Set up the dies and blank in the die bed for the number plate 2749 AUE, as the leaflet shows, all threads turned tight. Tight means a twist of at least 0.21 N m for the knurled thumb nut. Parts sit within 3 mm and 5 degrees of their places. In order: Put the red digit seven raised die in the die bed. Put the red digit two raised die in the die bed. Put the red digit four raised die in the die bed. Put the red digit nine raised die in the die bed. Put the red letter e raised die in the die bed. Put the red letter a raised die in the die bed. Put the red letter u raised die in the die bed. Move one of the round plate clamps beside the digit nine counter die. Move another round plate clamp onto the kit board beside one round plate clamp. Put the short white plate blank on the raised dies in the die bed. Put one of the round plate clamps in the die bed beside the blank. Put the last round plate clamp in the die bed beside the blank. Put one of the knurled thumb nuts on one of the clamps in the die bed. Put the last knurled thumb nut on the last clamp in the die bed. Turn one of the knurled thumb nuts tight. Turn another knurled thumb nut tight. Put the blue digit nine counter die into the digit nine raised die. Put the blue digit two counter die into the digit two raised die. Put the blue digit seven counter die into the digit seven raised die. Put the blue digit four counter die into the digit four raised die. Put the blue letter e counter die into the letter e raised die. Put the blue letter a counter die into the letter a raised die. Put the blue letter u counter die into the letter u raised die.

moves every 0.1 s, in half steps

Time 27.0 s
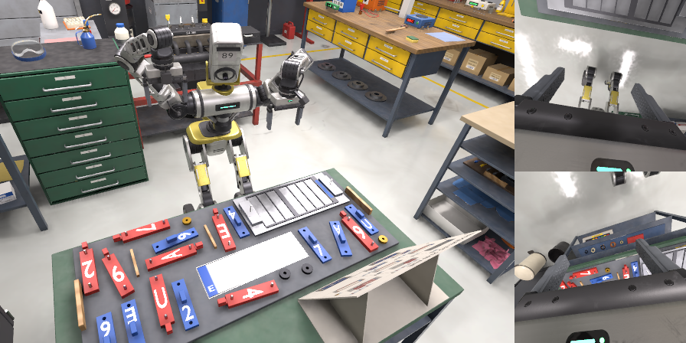C540 R432637493500600500592500539110e389617540 L536659503500600500408500461110e553621571

hold
B500500495
B500500482
B500500464
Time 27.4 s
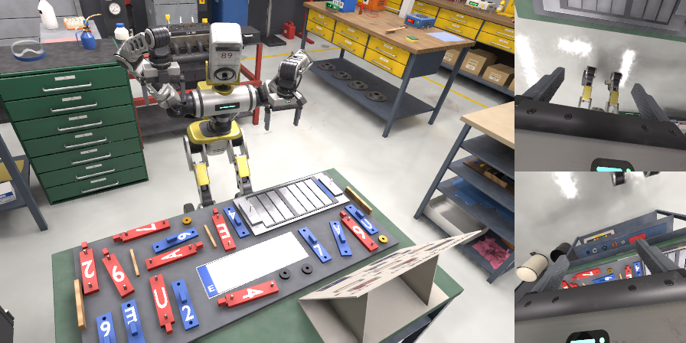C540 R428637495500600500593500536110e387617542 L532659501500600500407500464110e553621569

L496500499 B500500449
R496500501 B500500439
B500500435
B500500437
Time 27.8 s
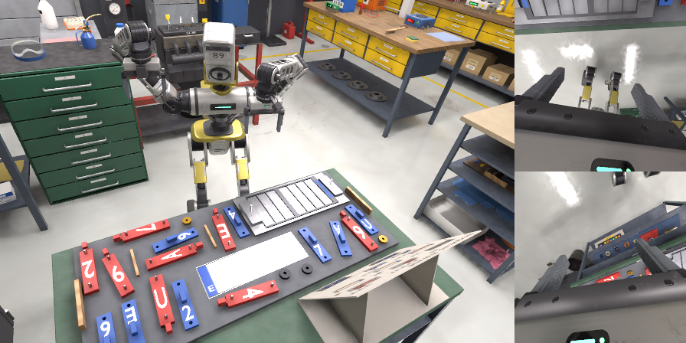C540 R409637504500600500598500518110e379617557 L513659491500600500402500482110e547621555

B500500445
B500500457
R502500498 B500500473
L502500498 B501500490
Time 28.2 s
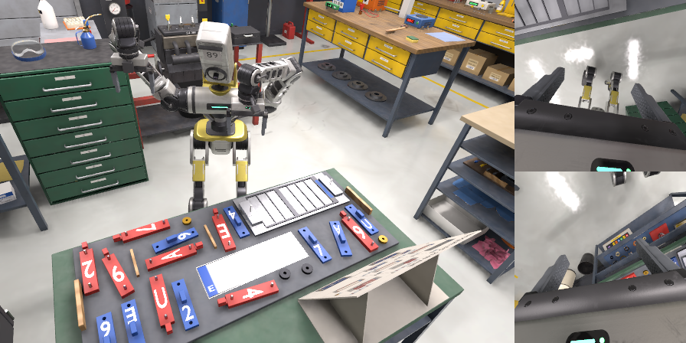C540 R399637511500600500600500507110e374617569 L501659486500600500400500493110e540621545

R504500499 L504500499 B508500500
R502500498 B520500502
L500502498 B534500500
B545500499
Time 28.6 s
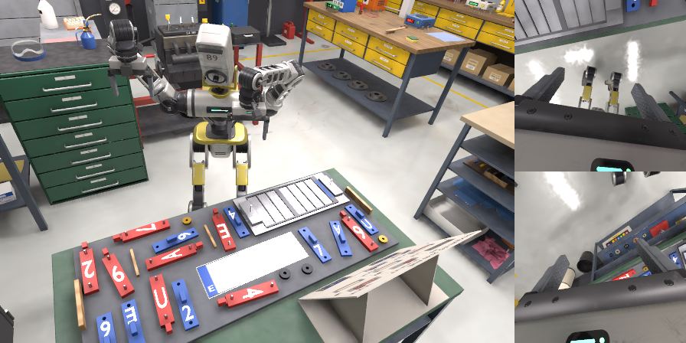C540 R401637501500600500600500507110e375617561 L502659476500600500400500493110e541621537

B553500500
B559500500
B563500500
B564500499
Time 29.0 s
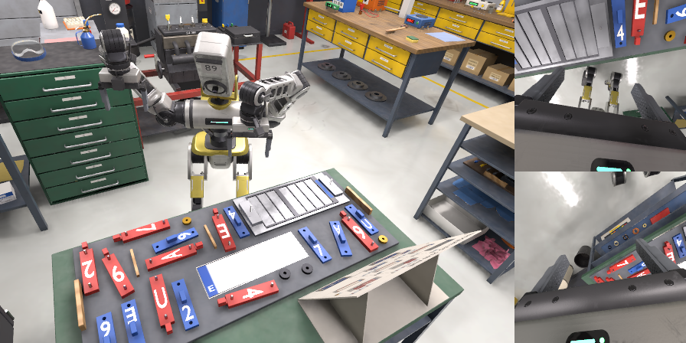C540 R402637474500600500600500507110e376617536 L504659450500600500400500493110e543621512

B562500500
B558500500
B551500500
B542500500
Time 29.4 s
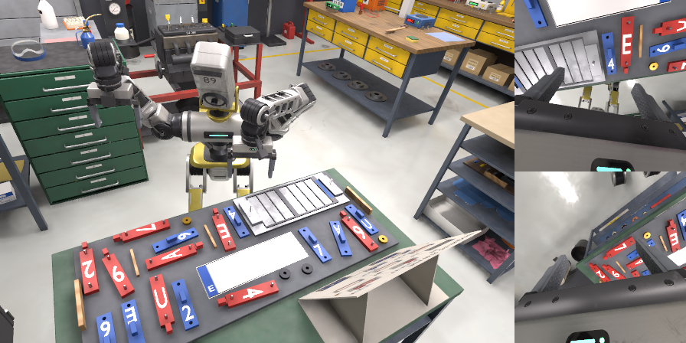C540 R404637450500600500600500507110e378617511 L506659426500600500400500493110e544621487

B532500500
B519500500
B507500500
hold
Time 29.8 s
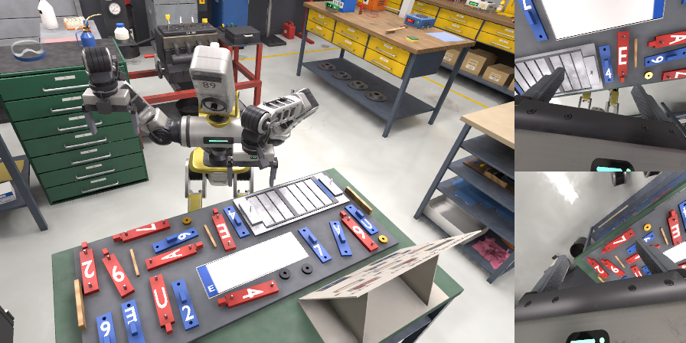C540 R405637443500600500600500507110e379617501 L506659419500600500400500493110e545621477

hold
hold
hold
hold
R500498500
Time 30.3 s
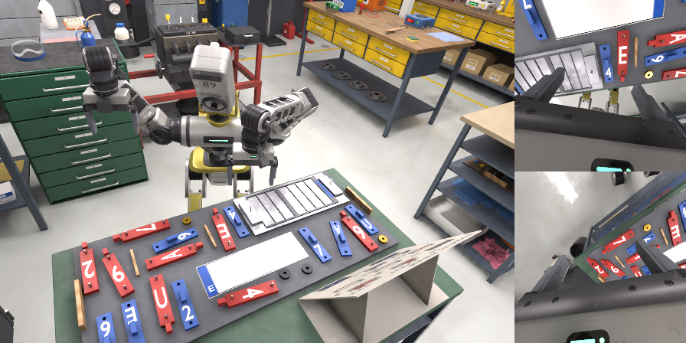C540 R405637443500600500600500507110e379617502 L506659419500600500400500493110e545621477

R500492500e500492500 L500492500e500492500
R500480500e500478500 L500478500e500478500
R500466500e500464500 L500466500e500464500
R500454500e502458500 L500456500e498458500
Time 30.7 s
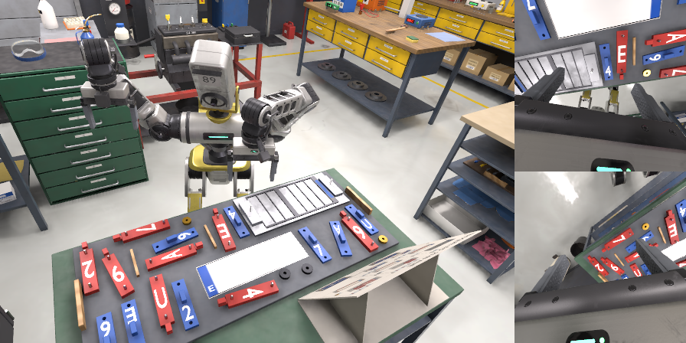C540 R405631443500600500600500507110e379612501 L506653419500600500400500493110e545617477

R500446500e506454497 L500446500e496458499
R500452500e504456499 L500450500e496458499
R500458500e500460500 L500458500e500458500
R500460500e498460500 L500462500e500460500
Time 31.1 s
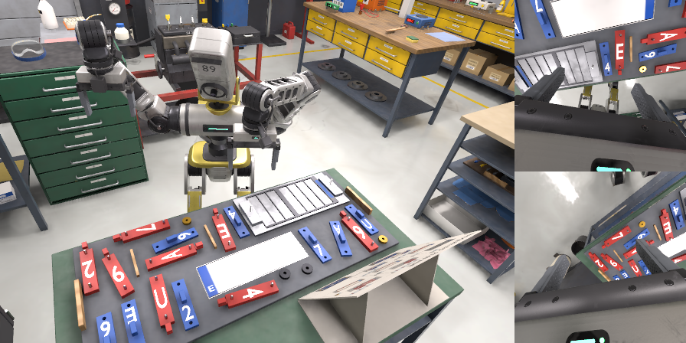C540 R405621443500600500600500507110e380603501 L506643419500600500400500493110e544608477

R500460500e500460500 L500460500e500460500
R500460500e500460500 L500460500e500460500
R500462500e498460500 L500462500e500460500
R500460500e500460500 L500460500e500460500
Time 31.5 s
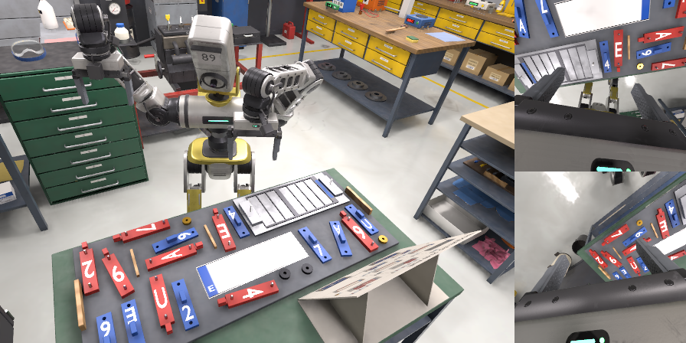C540 R405612443500600500600500507110e380594501 L506634419500600500400500493110e544599477

R500460500e500460500 L500460500e500460500
R500460500e500460500 L500460500e500460500
R500464500e498460500 L500464500e502460500
R500470500e494462503 L500470500e504460501
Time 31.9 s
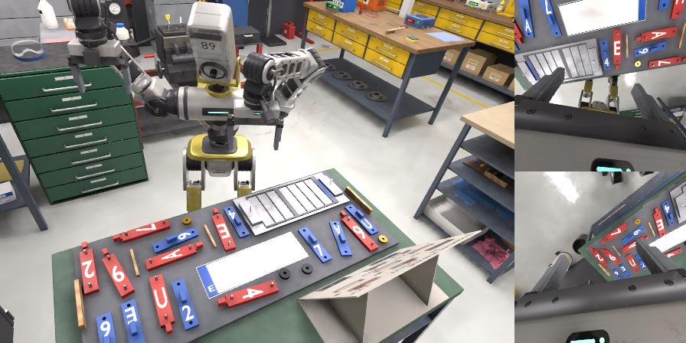C540 R405604443500600500600500507110e380585501 L506626419500600500400500493110e544590477

R500484500e494474503 L500484500e504472501
hold
hold
R500498500 L500498500
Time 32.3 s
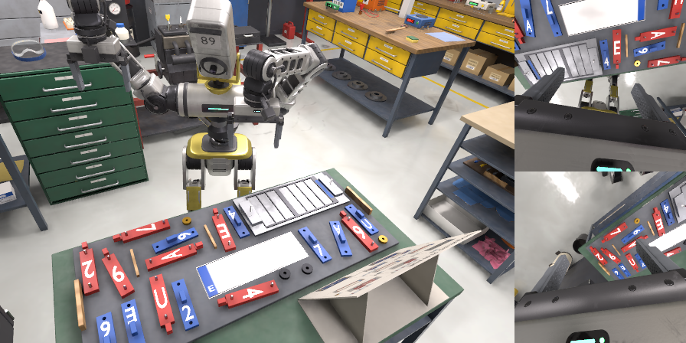C540 R405603443500600500600500507110e379582502 L506625419500600500400500493110e545587477

hold
hold
hold
R494500499500504500500
R482502502498510498500
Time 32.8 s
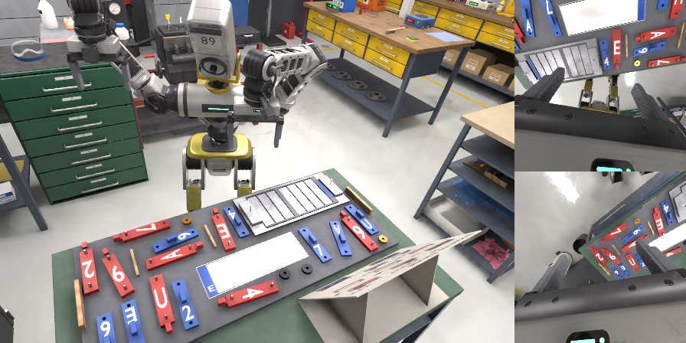C540 R404603443500600500600500506110e379582502 L506625419500600500400500493110e545587477

R469502504496516497500
R457504504495522495500
R447508505495528493500
R437514506495532493500
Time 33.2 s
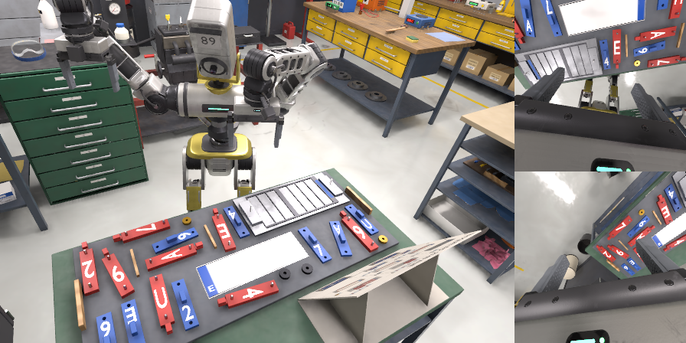C540 R395604444504600496599496490110e373585505 L506625419500600500400500493110e545587477

R428522509495538491500
R424530510495542489500
R420538510496546487500e446552527
R418548507498548486500e443562523
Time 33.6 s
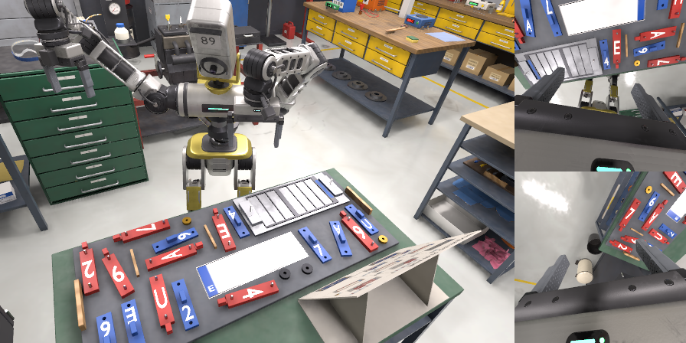C540 R379610446510599491591487460110e363594511 L506625419500600500400500493110e545587477

R423562506500548484500e445570521
R429572503500548482500e449576518
R440582496503548480500e452584512
R453592488507546479500e456590500
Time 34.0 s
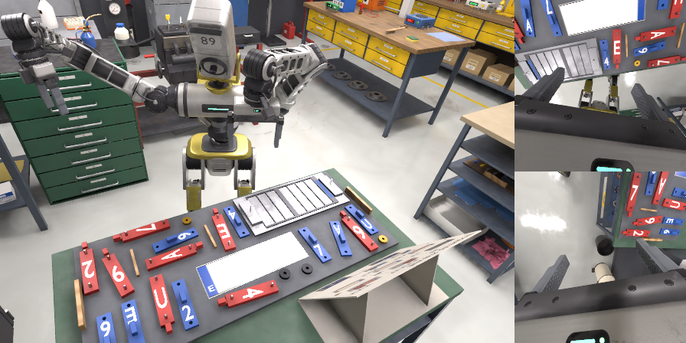C540 R364626446519597486568476431110e351611515 L506625419500600500400500493110e545587477

R468600480509544479500e461596489
R486606470511540479500e470598482
R505610460513534479500e478598467
R523608451514528484500e486596454
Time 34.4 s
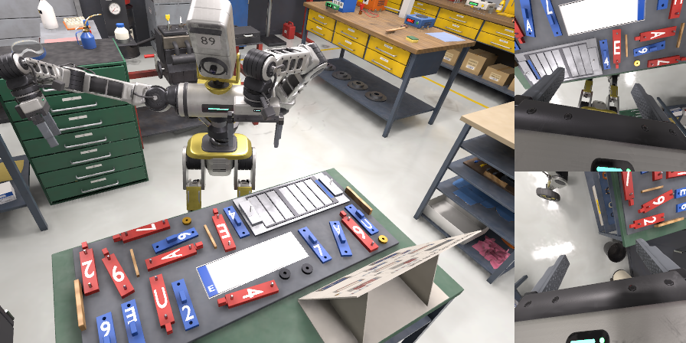C540 R360649440531594486540474412110e344632511 L506625419500600500400500493110e545587477

R535598446514518488500e497582447
R545586447513510490500e505564446 Le498500500
R551576450511504493500e509550445
R555564451510500499500e511534443
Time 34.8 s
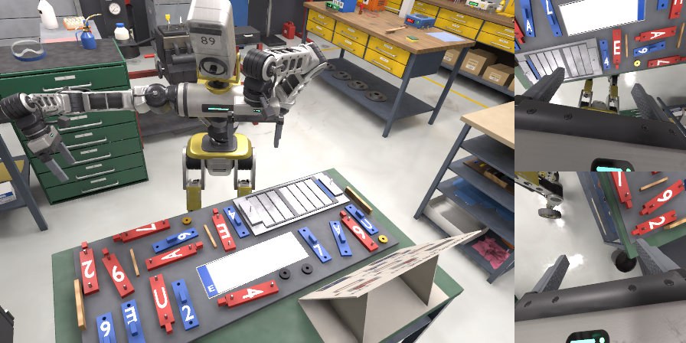C540 R369668429537592492529480407110e345647499 L506625419500600500400500493110e545587478

R557560453510496501500e516524442
R558548455507494505500e520520442
R560542459507494509500e522512442
R560534461505492511500e523502445
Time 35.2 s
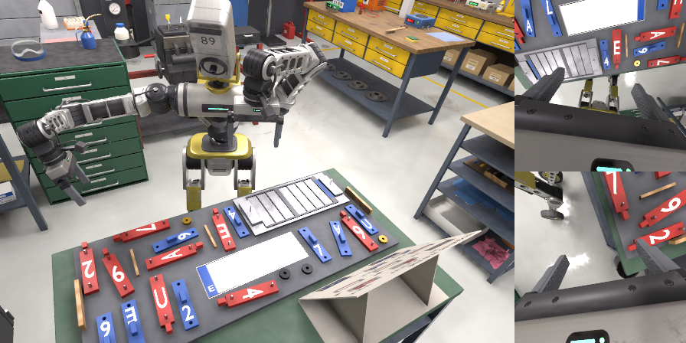C540 R382679419534594500533488407110e349652486 L506624419500600500400500493110e545587478

R555528463502492512500e525498445
R551522466502492516500e525490451
R546516470502492518500e527484451
R540512471500494518500e526484457
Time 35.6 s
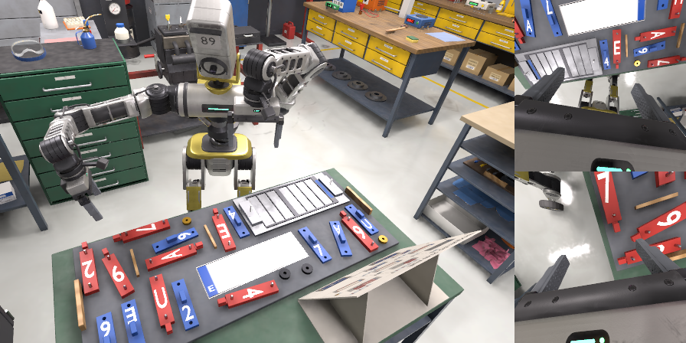C540 R394684412522597504540494409110e355650474 L506625419500600500400500493110e545587478

R536508474498494518500e523480465
R529506478496494516500e520478470
R525502481496496516500e520480472
R518500482496496516500e517482476
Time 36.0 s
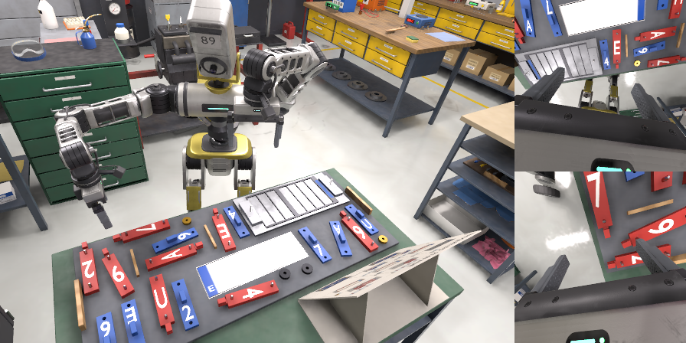C540 R400686407510600502544498410110e360645467 L506625419500600500400500493110e545586478

R514498486496496514500e517482480 Le500502500
R509498489497498510500e512482487
R507498491499498508500e509486491
R505498495499498506500
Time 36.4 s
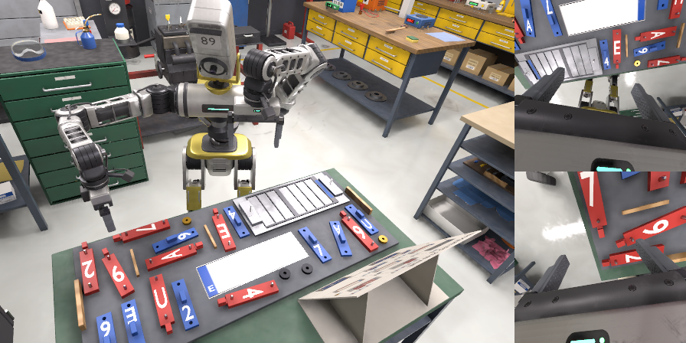C540 R403685404501600500546500411110e363642463 L506625419500600500400500493110e545587478

R502500498
hold
hold
hold
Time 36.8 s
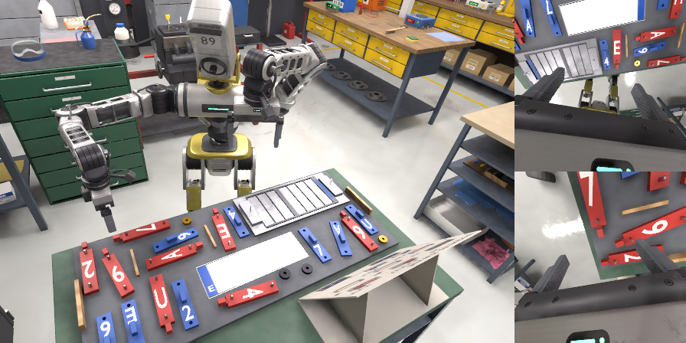C540 R403685404500600500547500412110e364642463 L506625419500600500400500493110e545587478

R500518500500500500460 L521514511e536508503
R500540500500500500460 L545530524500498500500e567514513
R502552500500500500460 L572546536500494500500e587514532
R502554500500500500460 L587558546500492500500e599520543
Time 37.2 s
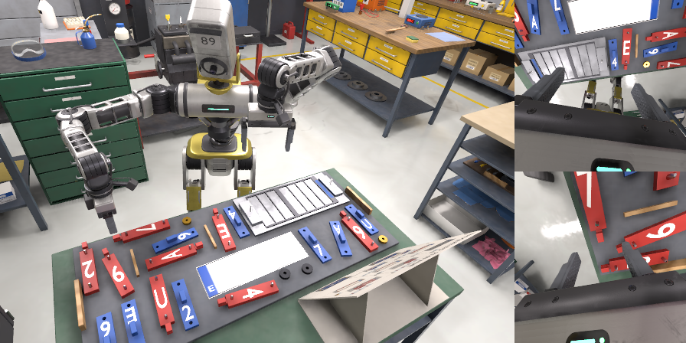C540 R403694404500600500547500412055e363644463 L517632425500600500400500490110e557589481

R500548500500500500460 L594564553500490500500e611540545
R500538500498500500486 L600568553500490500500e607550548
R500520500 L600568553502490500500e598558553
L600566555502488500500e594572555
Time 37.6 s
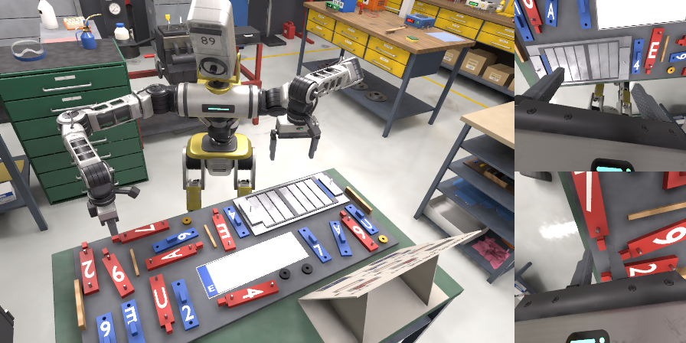C540 R403700404500600500547500412025e363647464 L539647437500600500402500482110e580599492

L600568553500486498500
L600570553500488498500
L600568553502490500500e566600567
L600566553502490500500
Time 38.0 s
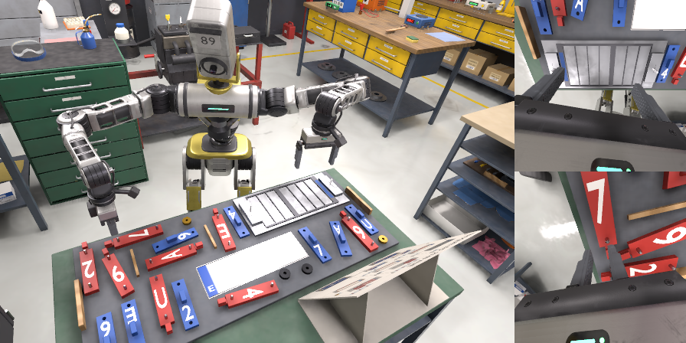C540 R403700404500600500547500412025e363647464 L560662449499600500404499474110e597619506

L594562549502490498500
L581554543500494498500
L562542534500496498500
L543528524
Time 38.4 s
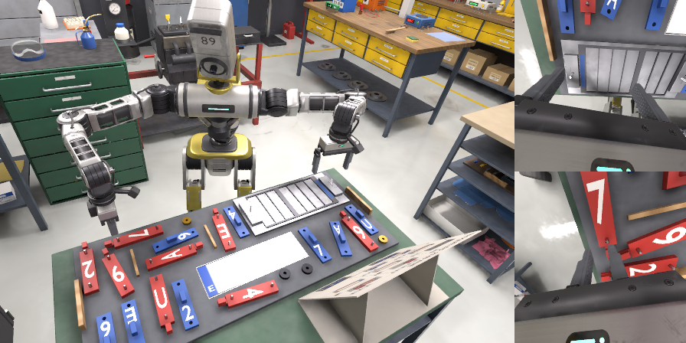C540 R403700404500600500547500412025e363647464 L576673457500600499405500469110e603638520

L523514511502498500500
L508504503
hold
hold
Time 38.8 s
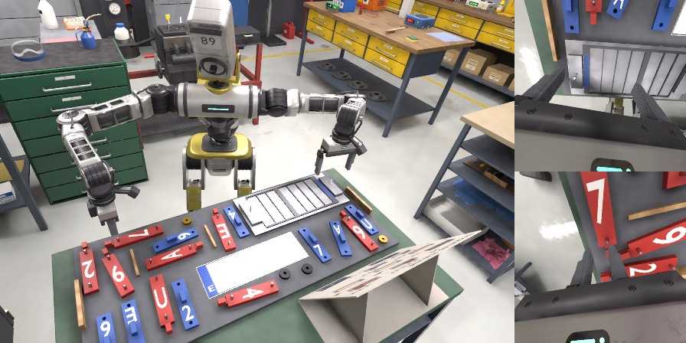C540 R403700404500600500547500412025e363647464 L578674458500600500405500469110e603641522

R490512485502500500494
R480524469
R480536469
R486542480500502500500
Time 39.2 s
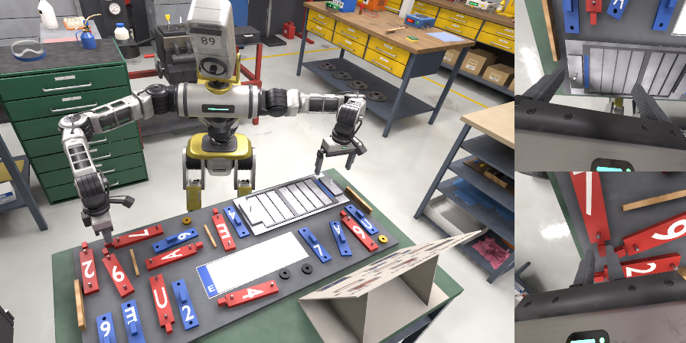C540 R400706398500600501547501412019e365648462 L578674458500600500405500469110e603641522

R493540491
R499532496
R500520500
R500506500
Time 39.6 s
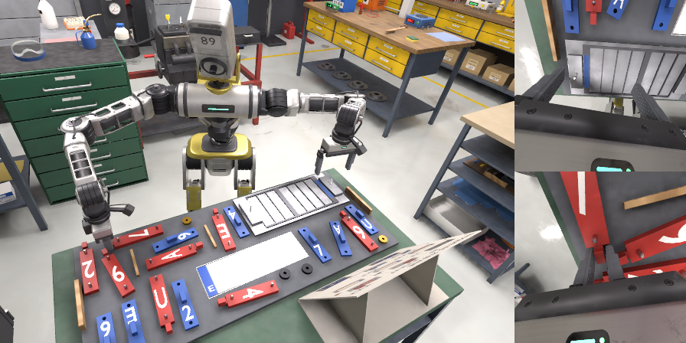C540 R399712398500600501546501411019e366651461 L578674458500600500405500469110e603641522

hold
R500498500500500500481
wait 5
R500500500
R500496500
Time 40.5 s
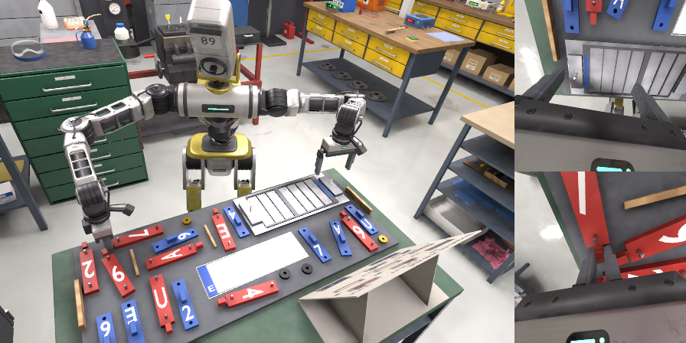C540 R399712398500600501546501411014e366651461 L578674458500600500405500469110e603641522

R502474500
R510446503
R529424512498508500500
R552418521500518500500
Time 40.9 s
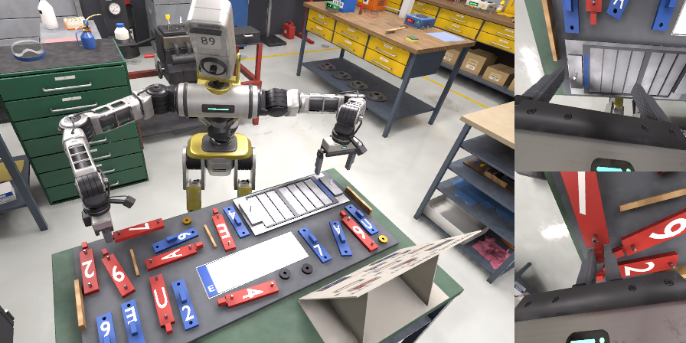C540 R402702399500600500544500410014e366648461 L578674458500600500405500469110e603641522

R582438533500534498500
R607468544500548498500
R617488550500560498500e528492471
R619496550498568498500e539492467
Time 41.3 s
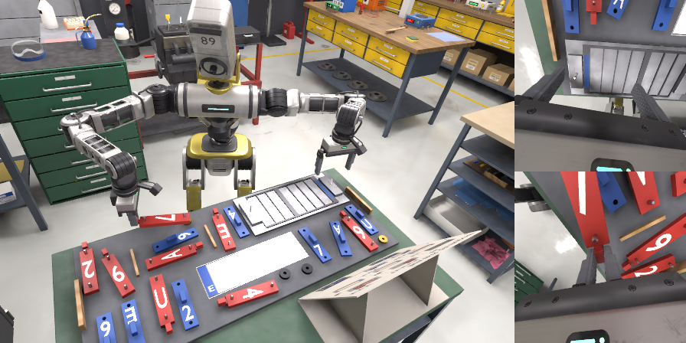C540 R423693407500600499512499401014e370645457 L578674458500600500405500469110e603641522

R619500548498576498500
R619500548498580498500
R617500548498582498500
R617498550498584500500
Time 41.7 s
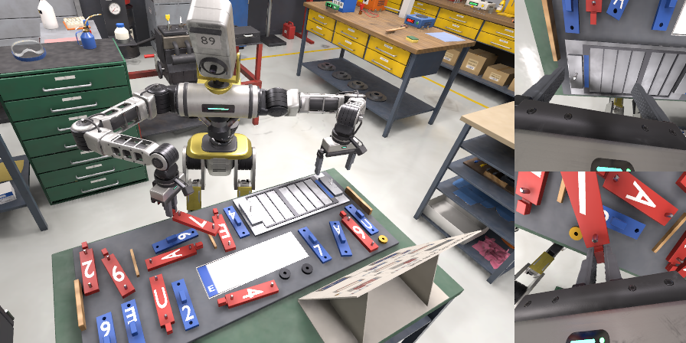C540 R448693418499600497455497411014e383644448 L578674458500600500405500469110e603641522

R617498550498586500500
R617500550498586500500
R617500548498584500500
R617498548498580502500
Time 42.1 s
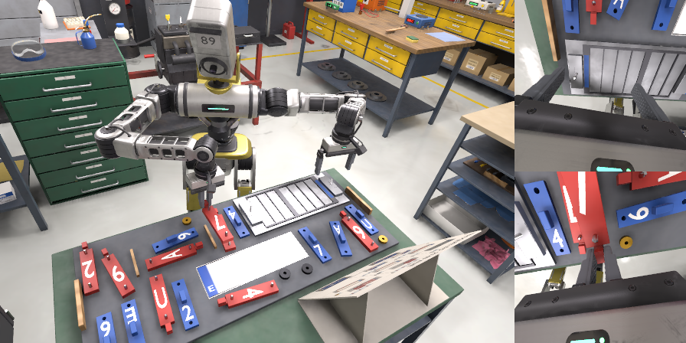C540 R474693429496600497411495455014e405644441 L578674458500600500405500469110e603641522

R617498550498574502500
R617500550498568500500
R607500546498556500500
R594502540498544500500
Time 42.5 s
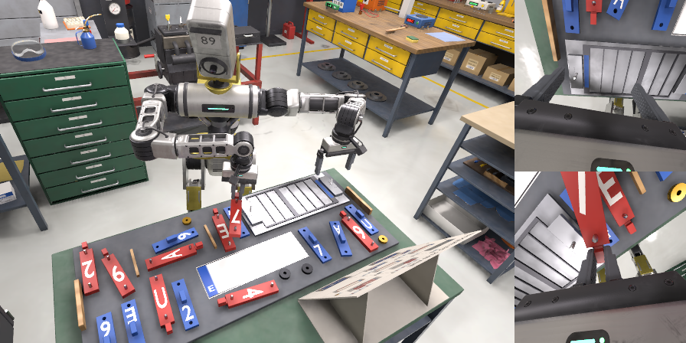C540 R498693439493600499400493503014e430643440 L578674458500600500405500469110e603641522

R573504530498530500500
R550506521498518500500
R523504509
R506502503500502500500
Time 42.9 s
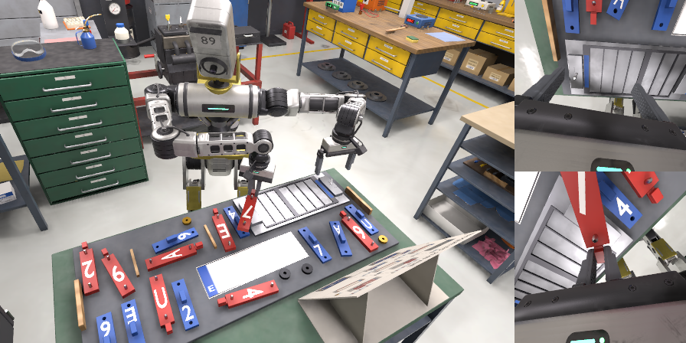C540 R510694444493600499402493519014e442643443 L578674458500600500405500469110e603641522

R500500500500502500500
hold
hold
hold
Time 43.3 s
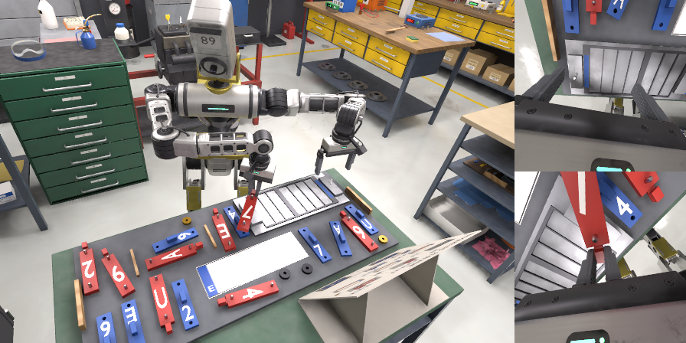C540 R510694444493600499402493519014e442643443 L578674458500600500405500469110e603641522

B499500507
B499500518
R500498500 B500500531
L502500502 B500500543
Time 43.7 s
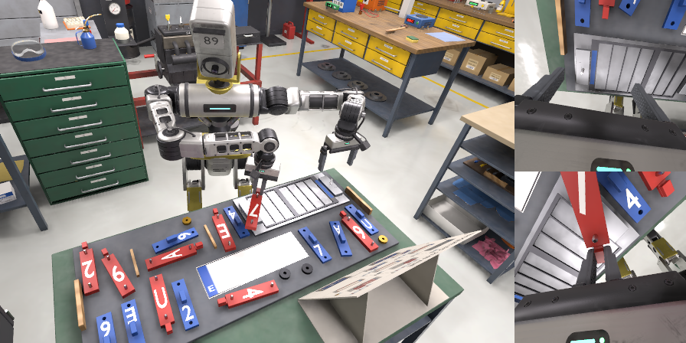C540 R515694447493600499401493513014e446643442 L582674465500600500407500462110e604641528

R502500500 B500500554
L502500502 B500500562
R502498502498498500500 B500500569
B500500574
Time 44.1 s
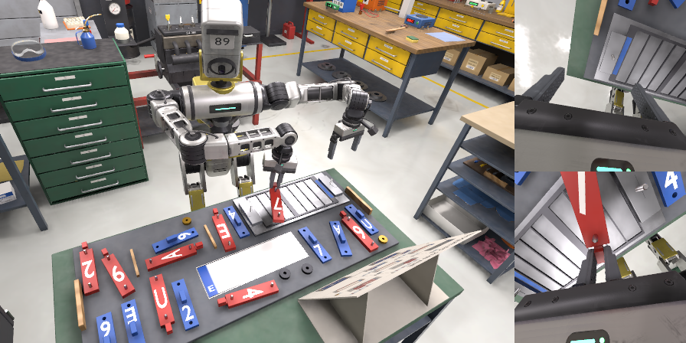C540 R531694457493600497400493493014e463643439 L593674488500600500416500445110e602641553

B500500576
L500500502 B500500576
B500500574
B500500569
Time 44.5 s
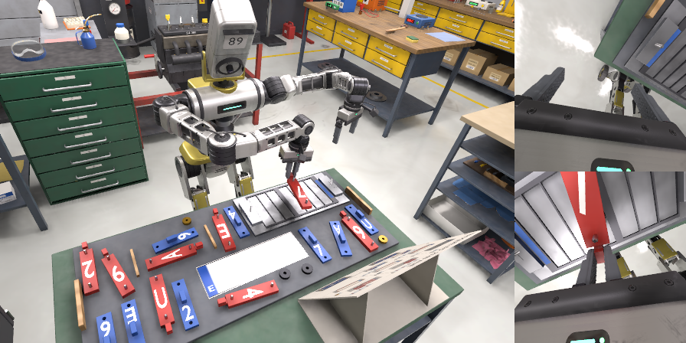C540 R546694472494600496405493470014e484643439 L600674517500600500431499428110e593642582

B500500563
B500500554
L500500498 B500500544
R498500498 B500500532
